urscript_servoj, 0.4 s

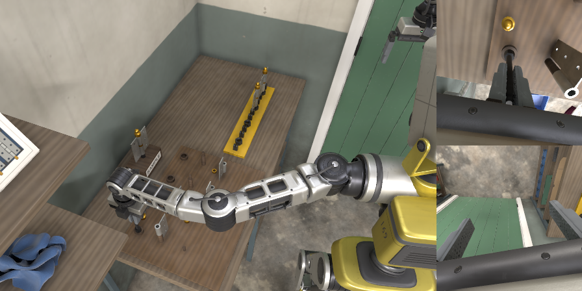R joints 151 -1 -126 59 -22 101 -134, 403 -4 478, 0 0 -100, 0 100 0, 110. L joints 100 118 -101 47 -92 85 -86, 3 772 96, 0 0 -100, -27 -96 0, 9. Torso joints 423. Base. Camera -503 453 1082, 65 7 -76, 11 -99 0
servoj([2.6408, -0.0258, -2.2059, 1.0265, -0.3905, 1.7667, -2.3447]) # right
rq_move(0) # right
servoj([1.7499, 2.0639, -1.7694, 0.8148, -1.6076, 1.4820, -1.5095]) # left
rq_move(234) # left
set_torso([0.423])
set_base([0.000, 0.000, 0.0000])

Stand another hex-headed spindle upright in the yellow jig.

servoj([2.6401, -0.0252, -2.2063, 1.0280, -0.3908, 1.7650, -2.3444]) # right
servoj([1.5449, 2.1002, -1.4455, 0.9934, -1.6184, 1.6638, -1.3782]) # left
rq_move(254) # left
set_base([0.000, 0.000, -0.0001])
